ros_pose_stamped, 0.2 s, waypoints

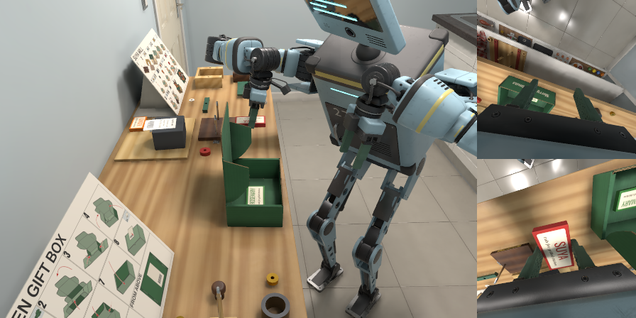R 386 -236 145, 16 -15 -98, 72 70 1, 54. L 406 146 185, 19 -12 -97, 55 83 1, 70. Base. Camera 1161 546 729, -56 -62 -56, -72 69 -4
right_pose: {position: {x: 0.3858, y: -0.2360, z: 0.1454}, orientation: {x: 0.388, y: 0.915, z: -0.037, w: 0.102}}
right_gripper: {position: 0.0539}
left_pose: {position: {x: 0.4061, y: 0.1457, z: 0.1852}, orientation: {x: 0.287, y: 0.951, z: -0.028, w: 0.109}}
left_gripper: {position: 0.0702}
base: {forward: 0.0000, left: 0.0000, turn_left: 0.000}

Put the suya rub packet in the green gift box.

right_pose: {position: {x: 0.3789, y: -0.1841, z: 0.1424}, orientation: {x: 0.388, y: 0.916, z: -0.035, w: 0.101}}
right_gripper: {position: 0.0514}
left_pose: {position: {x: 0.4058, y: 0.1460, z: 0.1855}, orientation: {x: 0.287, y: 0.951, z: -0.028, w: 0.110}}
base: {forward: 0.0001, left: 0.0001, turn_left: 0.000}
